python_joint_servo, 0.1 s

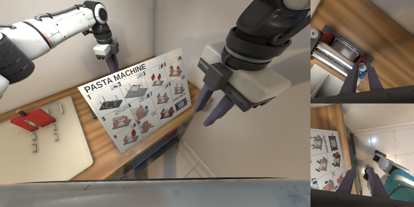R joints 126 42 -98 128 -59 87 155, 300 -139 230, 0 0 -100, -95 -32 0, 37. L joints 94 17 -93 44 94 -91 105, 629 201 121, 0 0 -100, 98 -19 0, 25. Torso joints 388. Base. Camera 144 -1 489, 61 -1 -80, -2 -100 0
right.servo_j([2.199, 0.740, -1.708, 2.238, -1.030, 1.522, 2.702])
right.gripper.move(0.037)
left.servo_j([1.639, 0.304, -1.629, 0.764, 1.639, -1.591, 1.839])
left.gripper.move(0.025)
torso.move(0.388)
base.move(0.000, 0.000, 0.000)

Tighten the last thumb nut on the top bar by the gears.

right.servo_j([2.200, 0.740, -1.708, 2.238, -1.029, 1.523, 2.702])
left.servo_j([1.628, 0.301, -1.600, 0.758, 1.615, -1.605, 1.366])
left.gripper.move(0.000)
